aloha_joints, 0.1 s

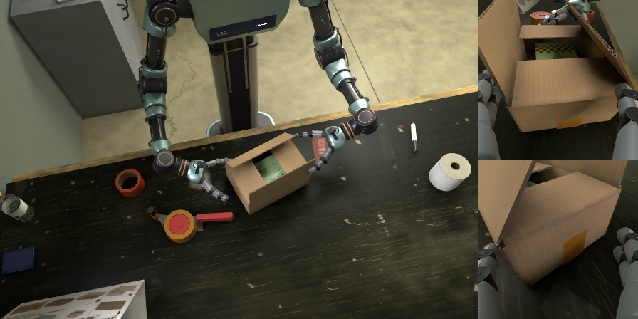R joints -1 21 84 90 -69 2, 489 -172 78, 34 86 -38, 93 -37 0, 126, tips 0 -76 145, 12 74 147, -12 74 147. L joints 11 15 82 83 -90 4, 488 123 133, 6 -92 -38, -100 -6 1, 126, tips 0 75 145, 12 -75 146, -12 -74 146. Torso joints 801. Base. Camera 1084 -205 1318, -47 7 -88, 24 97 -5
[0.186, 0.265, 1.440, 1.445, -1.569, 0.077, 1.00, 0.000, 0.075, 0.145, 0.012, -0.075, 0.146, -0.012, -0.074, 0.146, -0.011, 0.359, 1.462, 1.562, -1.212, 0.026, 1.00, 0.000, -0.076, 0.145, 0.012, 0.074, 0.147, -0.012, 0.074, 0.147, 0.801, 0.000, 0.000, 0.000]

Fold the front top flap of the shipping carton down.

[0.052, 0.318, 1.582, 1.507, -1.489, 0.110, 1.00, 0.000, 0.075, 0.145, 0.012, -0.074, 0.146, -0.012, -0.073, 0.147, 0.063, 0.364, 1.372, 1.571, -1.220, 0.006, 1.00, 0.000, -0.075, 0.146, 0.012, 0.074, 0.147, -0.012, 0.074, 0.147, 0.801, 0.000, 0.000, 0.000]
